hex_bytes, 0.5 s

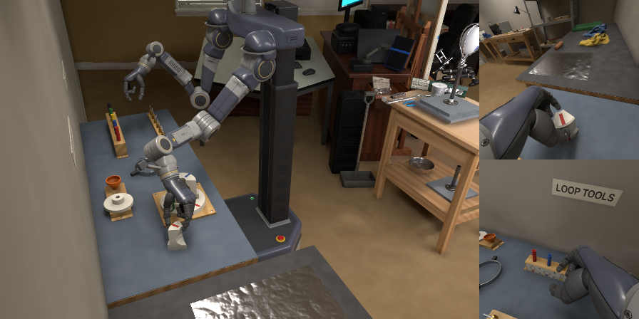R -460 697 1622, 11 88 -47, -94 -6 -33, 15, tips 15 26 124, 15 68 125, 6 43 74, -10 40 66, -22 39 59. L -195 800 915, -17 90 -39, -88 4 47, 26, tips 15 -18 124, 15 -75 125, 7 -43 74, -10 -40 66, -22 -39 60. Base. Camera 885, 0 53 85, 100 1 0

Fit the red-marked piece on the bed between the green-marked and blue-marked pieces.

800800800800800800D5C8008008008008008008008008008008008008008008007F17FF81B800800800FAC81473B7E28148CA7E27FD8057D57FF8007D18017FF7DD800800800
